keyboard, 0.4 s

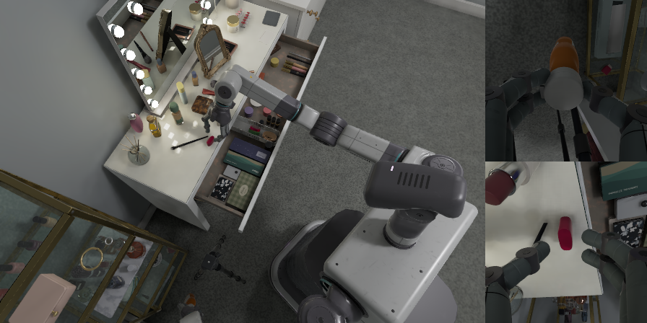R -98 908 492, -27 93 -23, 79 8 -61, 33, tips 0 -26 145, 12 24 146, -12 24 146. L -199 1275 -158, -21 97 10, -84 -24 49, 28, tips 0 22 145, 12 -23 146, -12 -23 146. Camera 1727, 2 92 38, 100 -2 0

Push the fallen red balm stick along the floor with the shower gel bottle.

L> d2 f38 s1 i1 e6 j1 x15
